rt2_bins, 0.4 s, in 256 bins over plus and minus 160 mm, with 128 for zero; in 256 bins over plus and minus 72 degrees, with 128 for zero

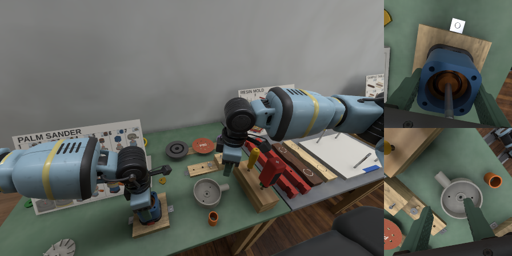R 421 -223 181, 0 -1 -100, -87 50 -1, 44. L 418 61 82, -1 0 -100, -100 -1 1, 68. Base. Head -16 36. Camera 167 -24 567, 77 -22 -59, -28 -96 0

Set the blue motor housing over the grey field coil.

0 128 128 128 128 128 128 152 128 127 127 128 128 128 130 128 128 128 128 128
